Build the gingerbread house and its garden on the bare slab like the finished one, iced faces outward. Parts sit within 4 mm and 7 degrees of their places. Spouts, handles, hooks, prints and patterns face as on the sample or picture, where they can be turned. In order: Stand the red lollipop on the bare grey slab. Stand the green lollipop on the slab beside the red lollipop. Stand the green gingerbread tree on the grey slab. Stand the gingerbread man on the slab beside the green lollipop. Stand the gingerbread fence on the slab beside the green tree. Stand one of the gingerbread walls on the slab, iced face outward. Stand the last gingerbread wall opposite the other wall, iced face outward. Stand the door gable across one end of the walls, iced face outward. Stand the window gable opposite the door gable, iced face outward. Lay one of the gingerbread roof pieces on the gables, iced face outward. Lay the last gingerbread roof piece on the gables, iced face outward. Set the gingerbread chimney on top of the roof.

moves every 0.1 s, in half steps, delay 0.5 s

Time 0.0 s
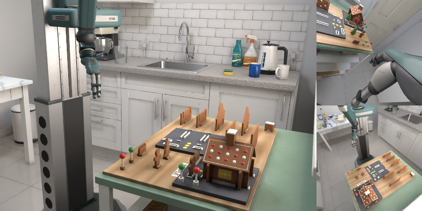C516 R438576562500600500533500405096t515488623i521606624m504606625e439445549

hold
R503494492
R509484480
R516466459
R525450439
R531436422
R534430414500500500500
R537426409
R537426409501500498500
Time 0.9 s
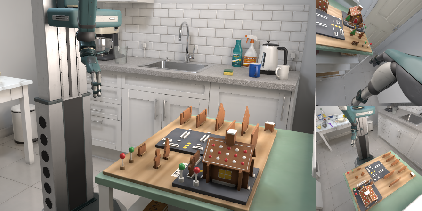C516 R439574560500600500533500406096t515488623i521606624m504606625e439442550

R537428411
R533432416
R527444433
R518460453
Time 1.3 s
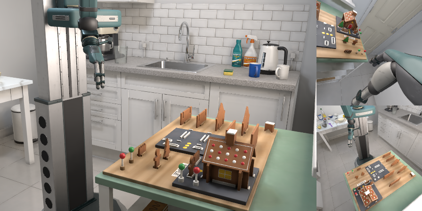C516 R446560543501600500533500406096t515488623i521606624m504606625e436422559

R511478474
R506492489
hold
R500502500
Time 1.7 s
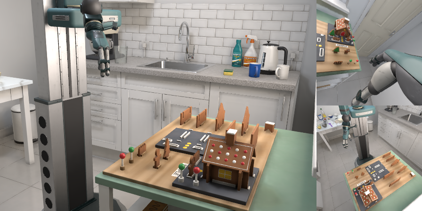C516 R453546526501600501533500406096t515488623i521606624m504606625e433409570

hold
B501500496
B505500487
R500500500 B510500473
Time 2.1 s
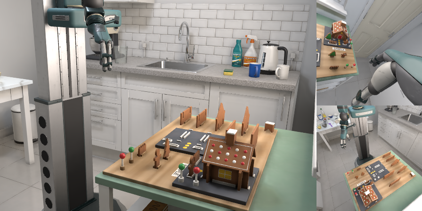C516 R456542521502600501533500406096t515488623i521606624m504606625e432406573

R501500498 B515499460
R499500496 B520499447
B523499438
B526498431
B528498424
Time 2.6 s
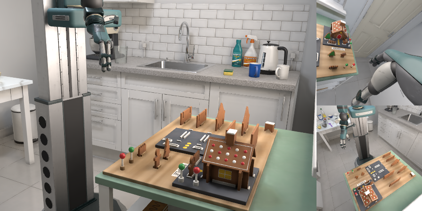C516 R454542520502600500532500405096t515488623i521606624m504606625e431406572

B530498422
B529498422
B529498423
R497500501 B527498427
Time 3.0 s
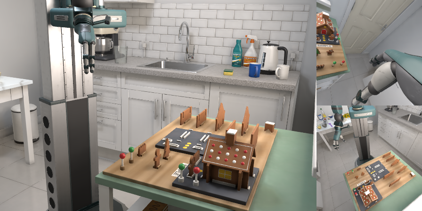C516 R443542508502600500518500402096t515488623i521606624m504606625e428406563

B525498435
B521499444
B517499455
B513499466
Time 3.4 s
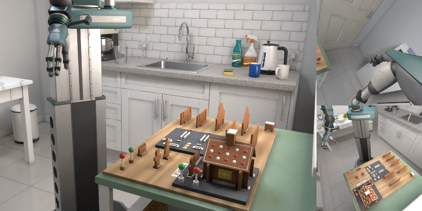C516 R423542493501600500496500400096t515488623i521606624m504606625e420406551

R501498503 B508499479
B503500494
R502500501 B501500507
B502500518
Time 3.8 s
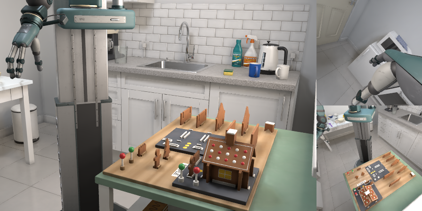C516 R403542484502600500476500403096t515488623i521606624m504606625e411406541

B504500530
R503500499 B505500542
R503500499 B506500552
B508500561
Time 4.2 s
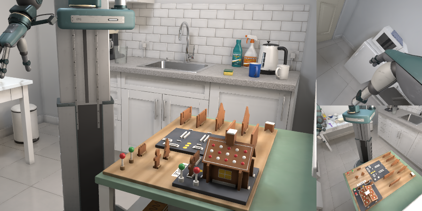C516 R396542482502600500470500405096t515488623i521606624m504606625e408406538

B509500568
B510500575
R503500499 B510500579
B510500582
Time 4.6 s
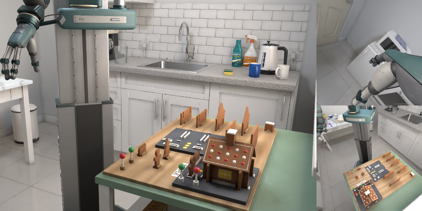C516 R406542479502600500478500403096t515488623i521606624m504606625e414406536

R501500503 B510501584
B511501584
B511501581
B510500575
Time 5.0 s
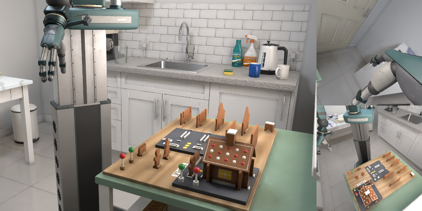C516 R432542476502600500496500400096t515488623i521606624m504606625e428406533

B509500571
B508500563
B507500555
B506500544
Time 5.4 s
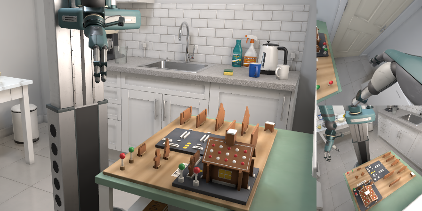C516 R464542479502600500520500402096t515488623i521606624m504606625e447406534

B504500533
R498500499 B503500521
hold
R498500499
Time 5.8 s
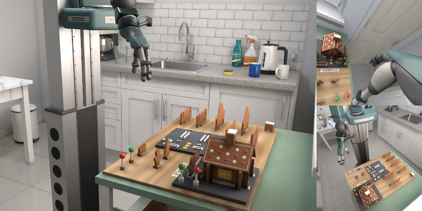C516 R490542487502600501540500408096t515488623i521606624m504606625e463406537

hold
hold
R500498500
hold
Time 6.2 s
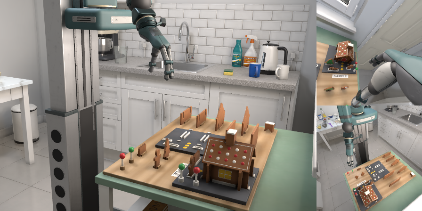C516 R503542494501600501549500413096t515488623i521606624m504606625e471406540

hold
hold
R500502500
R500506500e500508500
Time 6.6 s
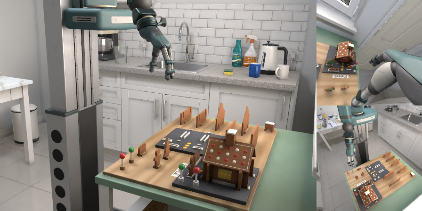C516 R503542493501600501549500413096t515488623i521606624m504606625e471406540

R500516500e500516500
R500524500e499526502
R500534500e499534502
R500542500e500542500
R500550500e501548496
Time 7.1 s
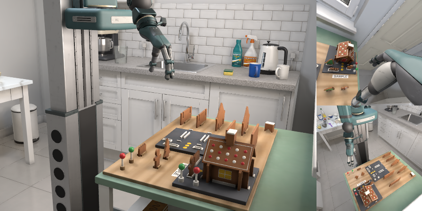C516 R503542493501600501549500413096t515488623i521606624m504606625e471406540

R500554500e504552493
R500550500e503548497
R500546500e501546498
R500544500e500544500
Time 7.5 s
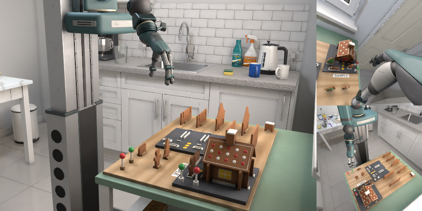C516 R503547493501600501549500413096t515488623i521606624m504606625e471411540

R500544500e500544500
R500546500e500544500
R500542500e499542502
R500542500e500544500
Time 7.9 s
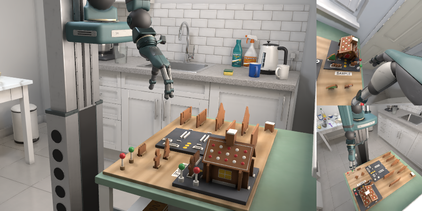C516 R503558493501600501549500413096t515488623i521606624m504606625e471421539

R499542502e500542500
R500542500e500542500
R500542500e500542500
R500542500e500542500
